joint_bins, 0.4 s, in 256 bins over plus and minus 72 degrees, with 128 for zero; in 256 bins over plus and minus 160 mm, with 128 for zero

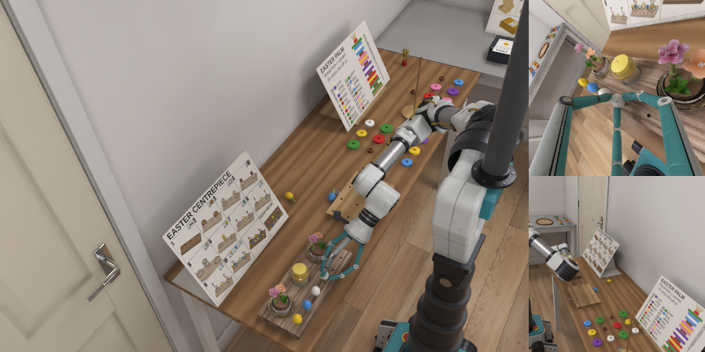R joints 49 44 -88 127 -149 42 13, 333 105 72, 29 69 -67, -5 -69 -73, 23, tips 0 -18 199, 16 9 199, -15 9 199. Torso joints 400. Base. Camera -116 863 1388, 46 -54 -70, -82 -56 -10

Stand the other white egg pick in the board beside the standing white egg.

128 128 126 126 126 126 129 12 128 128 128 128 129 128 128 127 128 128 128 128 128
